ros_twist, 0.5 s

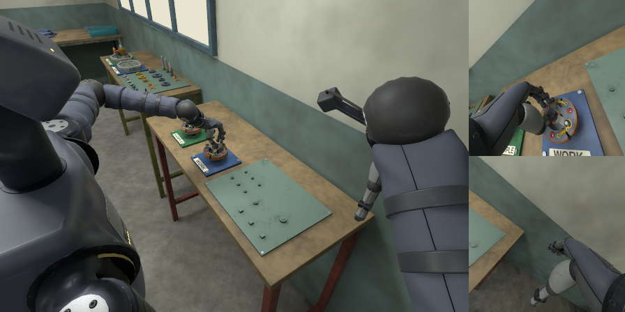R 506 -274 355, 0 0 -100, 100 0 0, 96, tips 15 -12 123, 21 106 124, 4 106 125, -13 107 122, -28 104 102. L 557 388 86, 7 1 -100, -95 -32 -7, 16, tips 16 -40 120, 24 -72 125, 6 -71 125, -10 -40 65, -21 -39 57. Base. Camera 131 -389 672, 45 67 -60, 83 -56 0

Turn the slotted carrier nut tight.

right_twist: {linear: {x: -0.001, y: -0.001, z: 0.001}, angular: {x: 0.00, y: 0.00, z: 0.00}}
right_gripper: {position: 0.096}
right_thumb: {thumb_x: 0.000, thumb_y: 0.000, thumb_z: 0.000}
right_index: {index_x: 0.000, index_y: 0.000, index_z: 0.000}
right_middle: {middle_x: 0.000, middle_y: 0.000, middle_z: 0.000}
right_ring: {ring_x: 0.000, ring_y: 0.000, ring_z: 0.000}
right_little: {little_x: 0.000, little_y: 0.000, little_z: 0.000}
left_twist: {linear: {x: 0.000, y: 0.000, z: 0.014}, angular: {x: 0.00, y: 0.00, z: 0.00}}
left_gripper: {position: 0.054}
left_thumb: {thumb_x: -0.001, thumb_y: 0.032, thumb_z: -0.001}
left_index: {index_x: 0.000, index_y: 0.002, index_z: 0.000}
left_middle: {middle_x: 0.000, middle_y: 0.002, middle_z: 0.000}
left_ring: {ring_x: 0.000, ring_y: 0.000, ring_z: 0.000}
left_little: {little_x: 0.000, little_y: 0.000, little_z: 0.002}
cmd_vel: {linear: {x: 0.000, y: 0.000}, angular: {z: 0.000}}
